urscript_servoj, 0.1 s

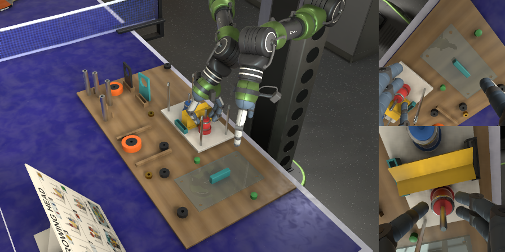R joints -60 10 73 -39 -71 -102, 365 151 74, -1 0 -100, -99 14 1, 37, tips 0 -27 145, 12 26 147, -12 27 147. L joints 15 -22 121 -18 -63 -152, 369 328 175, 0 0 -100, 77 64 0, 108, tips 0 63 146, 12 -62 147, -12 -62 147. Torso joints 759. Base. Camera 948 938 901, -42 -62 -66, -84 54 2
servoj([-1.0543, 0.1780, 1.2657, -0.6780, -1.2368, -1.7868]) # right
rq_move(181) # right
set_thumb([0.000, -0.027, 0.145]) # right
set_index([0.012, 0.026, 0.147]) # right
set_middle([-0.012, 0.027, 0.147]) # right
servoj([0.2554, -0.3765, 2.1142, -0.3142, -1.1079, -2.6482]) # left
rq_move(36) # left
set_thumb([0.000, 0.063, 0.146]) # left
set_index([0.012, -0.062, 0.147]) # left
set_middle([-0.012, -0.062, 0.147]) # left
set_torso([0.759])
set_base([0.000, 0.000, 0.0000])

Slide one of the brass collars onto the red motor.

servoj([-1.0457, 0.1102, 1.4903, -0.6492, -1.3548, -1.8953]) # right
rq_move(200) # right
set_thumb([0.000, -0.023, 0.145]) # right
set_index([0.012, 0.021, 0.147]) # right
set_middle([-0.012, 0.022, 0.147]) # right
servoj([0.1980, -0.3239, 2.0400, -0.3525, -1.1054, -2.5807]) # left
rq_move(77) # left
set_thumb([0.000, 0.052, 0.146]) # left
set_index([0.012, -0.051, 0.147]) # left
set_middle([-0.012, -0.051, 0.147]) # left
